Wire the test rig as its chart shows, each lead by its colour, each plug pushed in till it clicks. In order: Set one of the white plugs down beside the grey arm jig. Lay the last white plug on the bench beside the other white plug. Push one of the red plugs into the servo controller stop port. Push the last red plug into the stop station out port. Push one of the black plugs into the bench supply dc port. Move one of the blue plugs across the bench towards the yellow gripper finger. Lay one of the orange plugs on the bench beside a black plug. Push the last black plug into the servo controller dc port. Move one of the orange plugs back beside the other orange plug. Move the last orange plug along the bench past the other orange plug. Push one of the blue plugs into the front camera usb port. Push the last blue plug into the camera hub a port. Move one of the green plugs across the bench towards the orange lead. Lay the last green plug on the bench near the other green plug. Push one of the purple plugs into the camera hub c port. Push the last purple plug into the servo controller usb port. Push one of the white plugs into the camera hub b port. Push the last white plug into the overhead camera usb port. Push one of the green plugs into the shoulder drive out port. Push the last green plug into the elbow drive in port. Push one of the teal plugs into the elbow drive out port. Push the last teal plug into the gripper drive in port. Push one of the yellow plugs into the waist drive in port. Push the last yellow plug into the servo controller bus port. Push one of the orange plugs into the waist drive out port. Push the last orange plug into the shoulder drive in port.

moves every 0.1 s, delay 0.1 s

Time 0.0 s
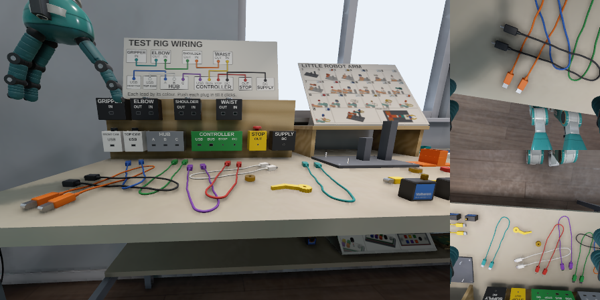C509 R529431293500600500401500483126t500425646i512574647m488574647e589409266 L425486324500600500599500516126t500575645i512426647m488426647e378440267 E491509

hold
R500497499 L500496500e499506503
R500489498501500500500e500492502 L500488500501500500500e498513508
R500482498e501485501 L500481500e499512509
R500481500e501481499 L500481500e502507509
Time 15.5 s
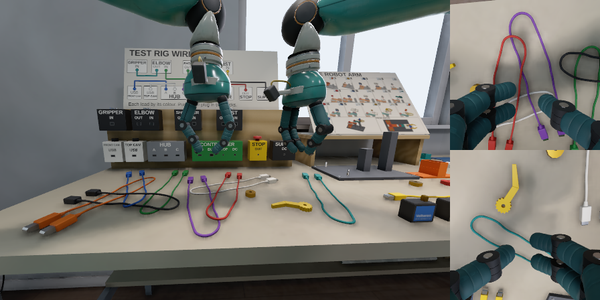C509 R537512332510599505468498595014t500482643i512513645m488513645e598449298 L486511327500600500400500510019t500520644i512484646m488484646e421445292 E491509

Rt500498502 Lt500489496i500509497m500509497 B536486525
Rt500495502 Lt500500501i500498501m500498501 B545482531
B548481533
Li500493502m500493502 B544483530
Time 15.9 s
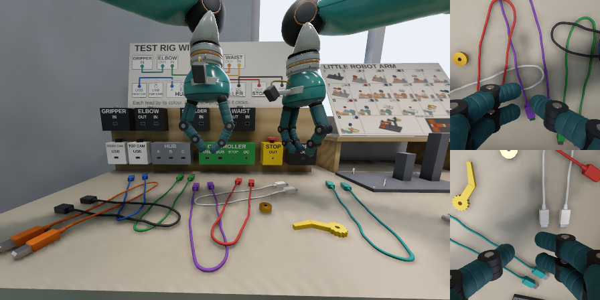C509 R537512333510599505468498595020t500481645i512518646m488518646e599449294 L486511327500600500400500510011t500515643i512487645m488487645e421445290 E491509

Lt500503501 B534488523
B519493513
hold
hold
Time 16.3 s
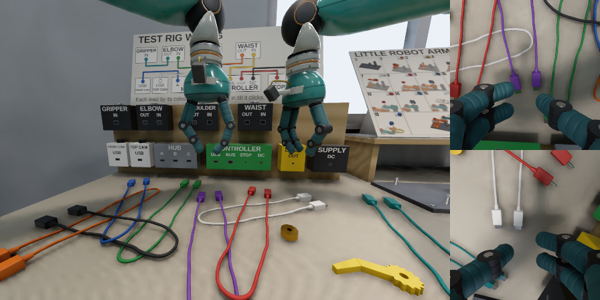C510 R537512332510599505468499595021t500480645i512518646m488518646e598449297 L486512327500600499400500510021t500519645i512482647m488482647e421445291 E491509

hold
hold
hold
hold
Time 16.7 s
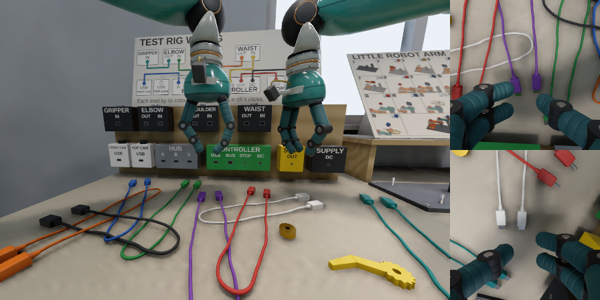C509 R537512333510599505468498595021t500480645i512518646m488518646e598449299 L486511327500600500400500510021t500519645i512481647m488481647e421445292 E491509

hold
R502504499 L502500499
R505510499 L504500499
R506511498 L505500499
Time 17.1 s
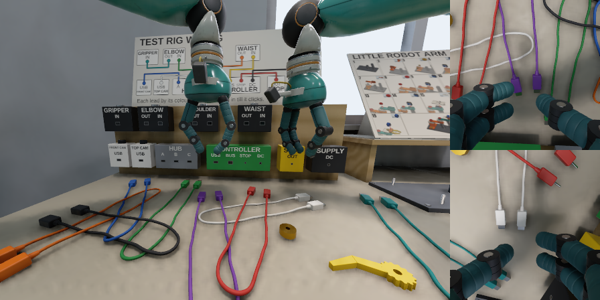C509 R537512333510599505468498595021t500480645i512518646m488518646e599449299 L486511327500600500400500510021t500519645i512481647m488481647e421445292 E491509

R505509498500499501500 L505500499
R502506499
L501500500
R500500500
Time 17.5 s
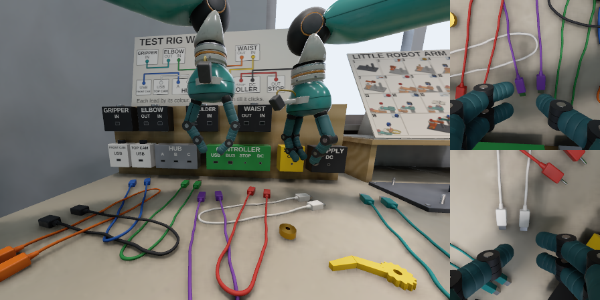C509 R539516332509599505467498594021t500480645i512518646m488518646e601451298 L488511327500600500400500510021t500519645i512481647m488481647e422445292 E491509

hold
R500502500
R499512500
R498524499
R497535499500499500500
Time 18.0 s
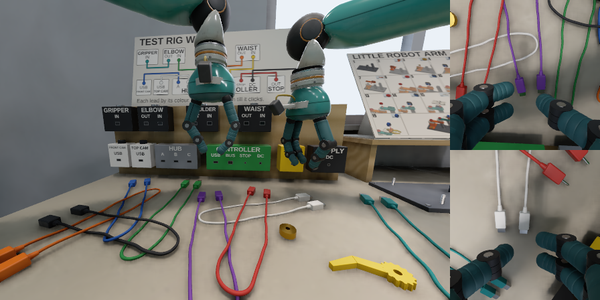C509 R539518332509599505467498594021t500480645i512518646m488518646e600452298 L488511327500600500400500510021t500519645i512481647m488481647e422445292 E491509

R497539499
R499535500
R500526500e496508504
R500514500
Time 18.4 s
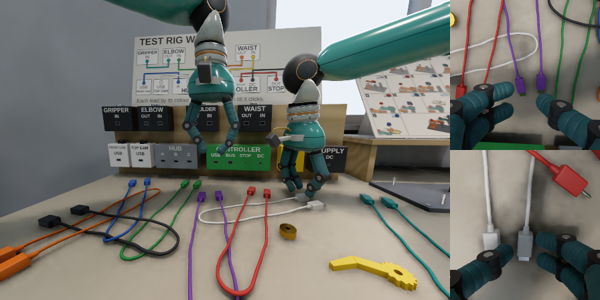C509 R538535332510599505467499594021t500480645i512518646m488518646e599459301 L488511327500600500400500510021t500519645i512481647m488481647e422445292 E491509

hold
hold
R500500499500499500500
hold
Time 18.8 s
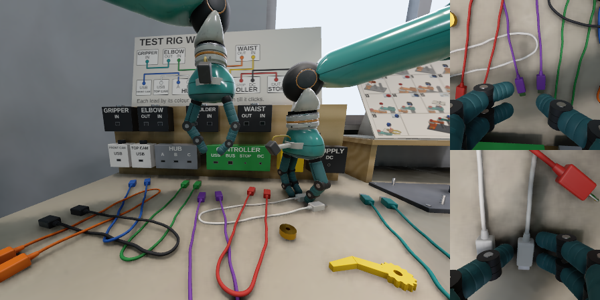C509 R538538332510599505466498594021t500480645i512518646m488518646e598460301 L488511327500600500400500510021t500519645i512481647m488481647e422445292 E491509

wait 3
R500501500
R500503500
R500504500
R500500500
hold
R500500500
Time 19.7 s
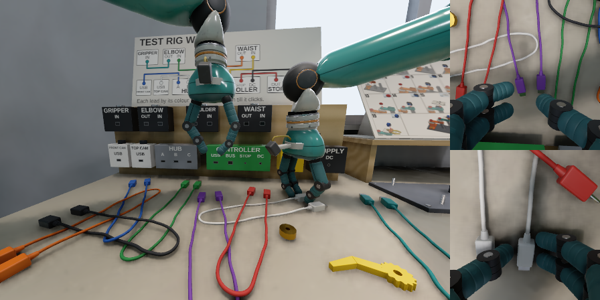C509 R538538332509599505466498594021t500480645i512518646m488518646e599460301 L488511327500600500400500510021t500519645i512481647m488481647e422445292 E491509

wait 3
Rt500504500i500496500m500495500
hold
Rt500504500i500495500m500495500
Rt500504500i500495500m500495500
Rt500499500i500498500m500495500
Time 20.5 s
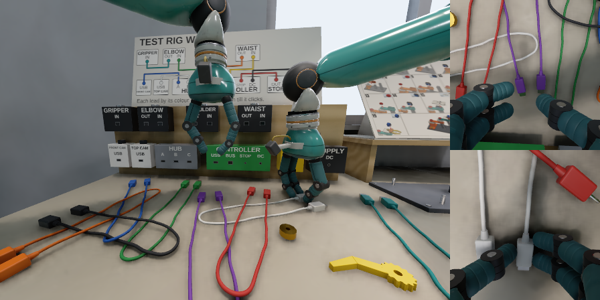C509 R538538332510599506466498594014t500484645i512515647m488514647e598460301 L488511327500600500400500510021t500519645i512481647m488481647e422445292 E491509

Rt500511496i500492497m500492497
Rt500521490i500484493m500485493
Rt500529484i500479490m500480489
R501498499500501500500t500524487i500482492m500482491
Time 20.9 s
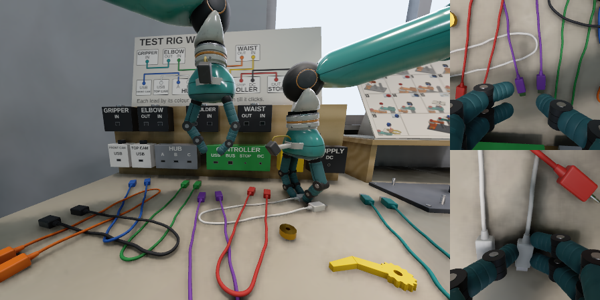C509 R538538332510599505466498594009t500486645i512512646m488512646e598460301 L488511327500600500400500510021t500519645i512481647m488481647e422445292 E491509

R505492498500502500500t500519491i500486494m500485493
R513487496500504500500
R527490492500509500500m500484493
R539495488499513500500
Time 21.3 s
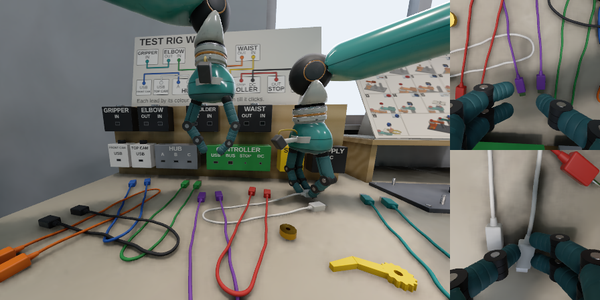C509 R542534330510599505471498596008t500487644i512512646m488512646e601458299 L488511327500600500400500510021t500519645i512481647m488481647e422445292 E491509

R543498485498513500500
R544499483499513499500
R543499482500512499500
R542500482499510500500
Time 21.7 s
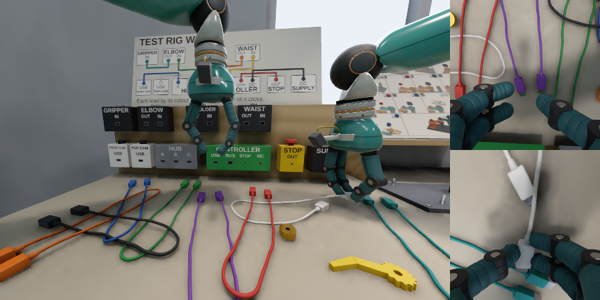C509 R561533323511599502490499600008t500487644i512512646m488512646e614456286 L488511327500600500400500510021t500519645i512481647m488481647e422445292 E491509

R541500482499509500500
R541501482500507499500
R539503485501503500500
R534506489501499500500
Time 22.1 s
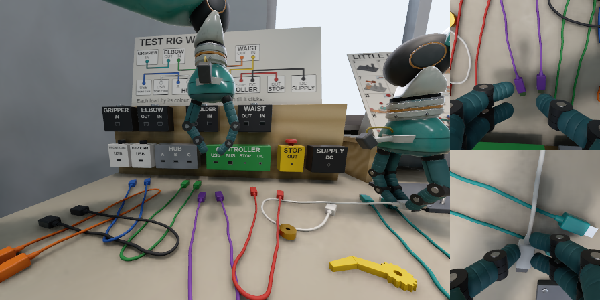C509 R577533316511599500502500600008t500487644i512512646m488512646e624453269 L488511327500600500400500510021t500519645i512481647m488481647e422445292 E491509

R521510494
R509512498
R503508500
R500503500501500500500
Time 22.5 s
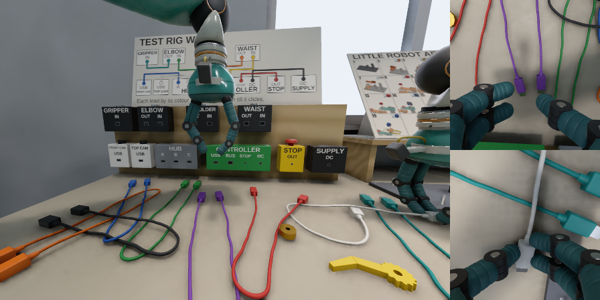C509 R587538313511599501501499600008t500487644i512512646m488512646e627451261 L488511327500600500400500510021t500519645i512481647m488481647e422445292 E491509

hold
Rt500520490i500488495m500480491
Rt500523488i500485494m500478490
Rt500524487i500484493m500477489
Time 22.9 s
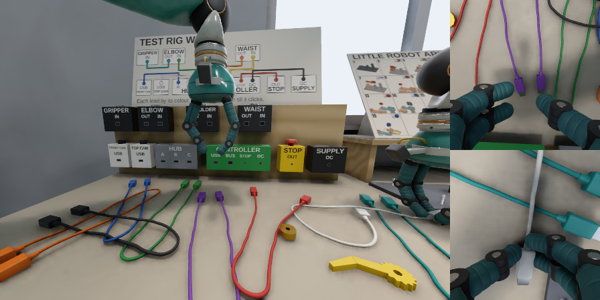C509 R587538313511599502501498600005t500489644i512508644m488514647e627451261 L488511327500600500400500510021t500519645i512481647m488481647e422445292 E491509

Rt500525486i500483492m500476488
Rt500524486m500475488
Rt500523487i500484492
hold
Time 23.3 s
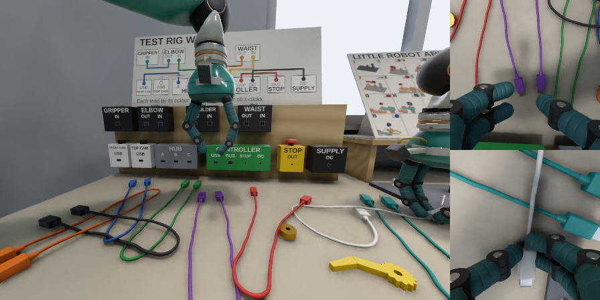C509 R587538313511599502501498600004t500490643i512508645m488515647e627451260 L488511327500600500400500510021t500519645i512481647m488481647e422445292 E491509

hold
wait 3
Rt500522488m500475488
Rt500516492i500489495m500481492
Rt500503498i500500499m500493496
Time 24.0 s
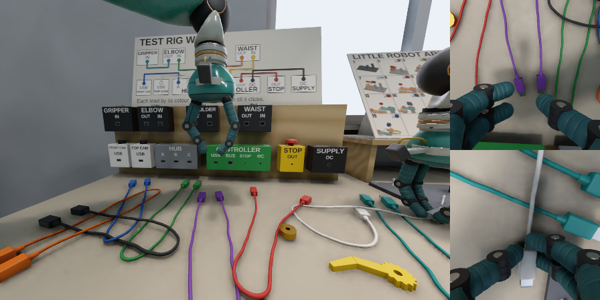C509 R587538313511599502501498600004t500490643i512508645m488515648e627451260 L488511327500600500400500510021t500519645i512481647m488481647e422445292 E491509

Rt500492502i500509502m500502499
Rt500490502i500511502m500503499
Rt500490502i500512502m500504499
Rt500494501i500509502m500503500
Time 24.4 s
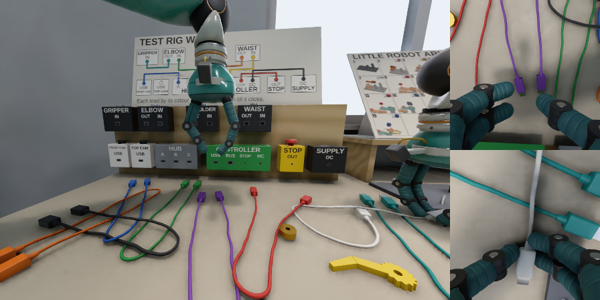C509 R587538313511599502501498600013t500484645i512513646m488516647e627451260 L488511327500600500400500510021t500519645i512481647m488481647e422445292 E491509

Rt500497501i500508502m500501500
hold
Rt500502499i500501500m500499499
R500500500t500506498i500496499m500496499
R499490500500498500500t500508497i500494498m500494498 L501500501
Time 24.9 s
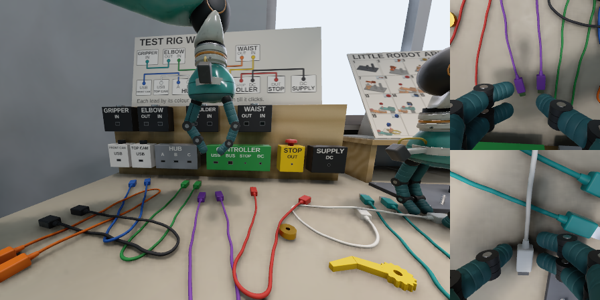C509 R587538313511599502501498600023t500479646i512519646m488519646e627451260 L488511327500600500400500510021t500519645i512481647m488481647e422445292 E491509

R498476501500496500500t500508497i500493498 L502500501
R495462501500494500500t500497502i500502501m500503501 L504501501501501500500
R492454500500491500500 L506501502
R487462500499484500500 L510502504501502499500
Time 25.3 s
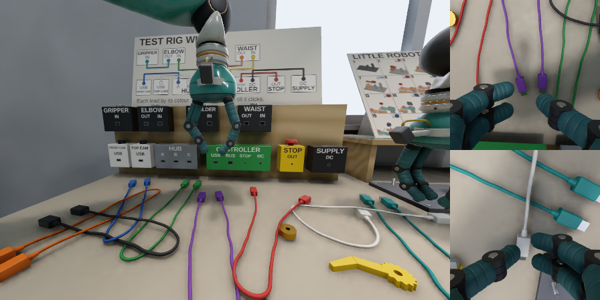C509 R586528313511599503495497600010t500487643i512514645m488514645e627449258 L489512327500600500401500510021t500519645i512481647m488481647e423445292 E491509

R482476500499476500500 L515503506502503499500
R478489500500472500500t500499500 L518504508502504499500
R477497499500471500500 L518503508502503499500
R477500499499471500500 L518504508503503499500
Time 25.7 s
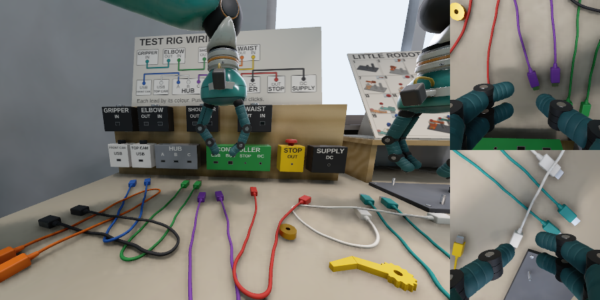C509 R579516313509599506463498593020t500481646i512518647m488518646e627448258 L495513330501600502401501514021t500519645i512481647m488481647e428447294 E491509

R476500500499470500500 L519504508503504499500
R477501500500470500500 L519504507503504499500
R477501499500471500500 L518503508503503499500e517501501
R478500499500471501500e493498512 L518503508502503499500e517501501
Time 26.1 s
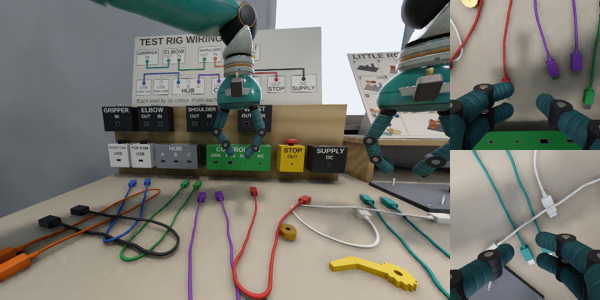C509 R568516313506599510426498567021t500481646i512518647m488518646e625449264 L503515333503600506402501520021t500519645i512481647m488481647e436449295 E491509

R478500499500471501500 L518503507502504499500
R481499500500477500500 L514504506502503499500
R487501500499484500500 L510503504502502499500
R493500500500491500500 L506501502
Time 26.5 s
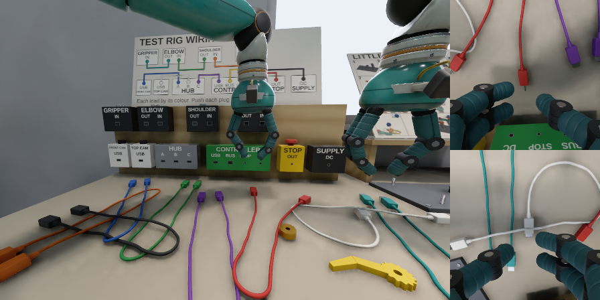C509 R560516312502599511406498535021t500481646i512518647m488519646e622449270 L510516336504600508403502524021t500519645i512481647m488481647e443451295 E491509

R498500500500497500500 L502500501
hold
hold
R502510501
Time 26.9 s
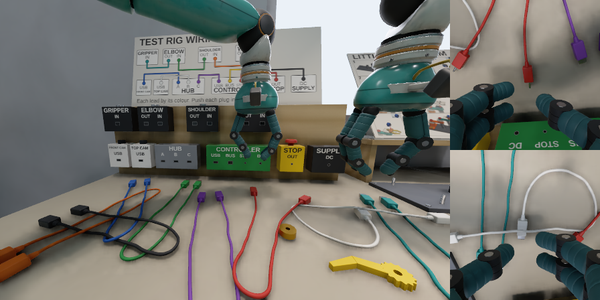C509 R557516312501599511403499523021t500481646i512518647m488519646e622449271 L512516337505599510403502526021t500519645i512481647m488481647e444451295 E491509

R503522503
R503531505
R503535505
R502534503
